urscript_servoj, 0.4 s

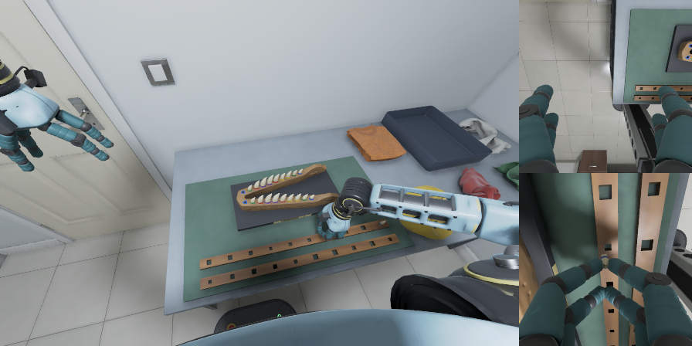R joints 25 75 -62 121 -120 65 51, 326 -286 79, 1 7 -100, -100 4 0, 3, tips 19 -9 131, 19 10 131, -19 5 130, -19 -6 130. L joints 107 60 -86 97 -79 107 -51, 469 300 430, 0 0 -100, 0 -100 0, 112, tips 19 66 131, 19 -66 131, -19 -66 131, -19 66 131. Torso joints 779. Base. Head -12 52. Camera 126 -16 712, 60 -13 -79, -21 -98 0
servoj([0.4331, 1.3045, -1.0820, 2.1199, -2.1014, 1.1405, 0.8818]) # right
rq_move(249) # right
set_thumb([0.019, -0.009, 0.131]) # right
set_index([0.019, 0.010, 0.131]) # right
set_middle([-0.019, 0.005, 0.130]) # right
set_ring([-0.019, -0.006, 0.130]) # right
servoj([1.8613, 1.0483, -1.4977, 1.6906, -1.3823, 1.8744, -0.8945]) # left
rq_move(0) # left
set_thumb([0.019, 0.066, 0.131]) # left
set_index([0.019, -0.066, 0.131]) # left
set_middle([-0.019, -0.066, 0.131]) # left
set_ring([-0.019, 0.066, 0.131]) # left
set_torso([0.779])
set_base([0.000, 0.000, 0.0000])
set_head([-0.2097, 0.9075])

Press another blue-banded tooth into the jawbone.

servoj([0.7399, 0.9512, -0.9870, 2.0799, -1.9852, 1.6114, 0.9984]) # right
rq_move(255) # right
set_thumb([0.019, 0.001, 0.126]) # right
set_index([0.019, -0.009, 0.122]) # right
set_middle([-0.019, -0.010, 0.122]) # right
set_ring([-0.019, 0.008, 0.123]) # right
servoj([1.8608, 1.0471, -1.4981, 1.6876, -1.3828, 1.8741, -0.8964]) # left
set_base([0.000, 0.000, -0.0001])
